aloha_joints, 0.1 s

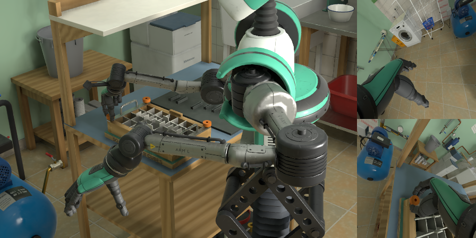R joints 34 16 -16 75 -11 -87 65, 586 -313 894, 0 1 -100, 56 -83 -1, 28, tips 14 25 125, 24 68 125, 6 67 125, -9 40 59, -21 40 54. L joints 88 119 -89 129 83 -51 13, 337 450 1068, 0 0 -100, -100 0 0, 96, tips 15 12 123, 21 -106 124, 4 -106 125, -13 -107 122, -28 -104 102. Torso joints 348. Base. Camera -85 1411 1833, 21 -86 -47, -98 -22 -3
[1.543, 2.083, -1.553, 2.251, 1.441, -0.884, 0.218, 1.00, 0.015, 0.012, 0.123, 0.021, -0.106, 0.124, 0.004, -0.106, 0.125, -0.013, -0.107, 0.122, -0.028, -0.104, 0.102, 0.588, 0.271, -0.287, 1.317, -0.199, -1.524, 1.129, 0.29, 0.014, 0.025, 0.125, 0.024, 0.068, 0.125, 0.006, 0.067, 0.125, -0.009, 0.040, 0.059, -0.021, 0.040, 0.054, 0.348, 0.000, 0.000, 0.000]

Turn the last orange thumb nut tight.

[1.543, 2.079, -1.554, 2.247, 1.441, -0.884, 0.219, 1.00, 0.015, 0.012, 0.123, 0.021, -0.106, 0.124, 0.004, -0.106, 0.125, -0.013, -0.107, 0.122, -0.028, -0.104, 0.102, 0.489, 0.423, -0.268, 1.449, 0.130, -1.277, 0.642, 0.31, 0.014, 0.025, 0.124, 0.024, 0.069, 0.125, 0.006, 0.068, 0.125, -0.009, 0.040, 0.059, -0.021, 0.040, 0.054, 0.348, 0.000, 0.000, 0.000]
